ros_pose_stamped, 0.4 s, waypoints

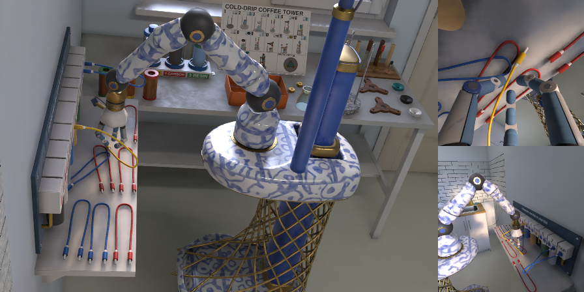R 525 -50 69, 2 -7 -100, -95 -31 0, 23, tips 0 -19 147, 17 10 147, -17 10 147. Base. Camera 508 1518 1253, -17 -79 -59, -98 11 14
pose: {position: {x: 0.5247, y: -0.0495, z: 0.0691}, orientation: {x: 0.810, y: -0.585, z: 0.029, w: 0.020}}
gripper: {position: 0.0225}
thumb: {thumb_x: 0.0000, thumb_y: -0.0188, thumb_z: 0.1465}
index: {index_x: 0.0168, index_y: 0.0096, index_z: 0.1469}
middle: {middle_x: -0.0171, middle_y: 0.0096, middle_z: 0.1469}
base: {forward: 0.0000, left: 0.0000, turn_left: 0.000}

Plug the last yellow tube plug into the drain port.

pose: {position: {x: 0.5247, y: -0.0507, z: 0.0592}, orientation: {x: 0.810, y: -0.585, z: 0.031, w: 0.019}}
gripper: {position: 0.0223}
thumb: {thumb_x: 0.0000, thumb_y: -0.0197, thumb_z: 0.1466}
index: {index_x: 0.0167, index_y: 0.0096, index_z: 0.1469}
middle: {middle_x: -0.0170, middle_y: 0.0096, middle_z: 0.1470}
base: {forward: 0.0002, left: 0.0000, turn_left: 0.000}
